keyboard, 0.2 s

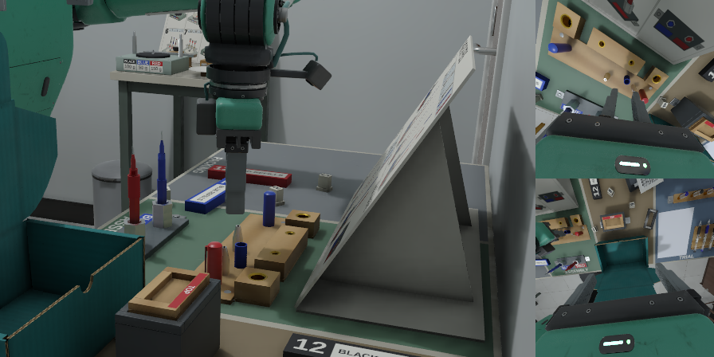R -171 17 528, 0 100 0, -25 0 -97, 110. L -29 246 745, 0 100 0, 8 1 -100, 26. Camera 1156, 1 28 96, 100 -4 0

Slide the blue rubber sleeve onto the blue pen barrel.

L> d6 f12 s2 q3
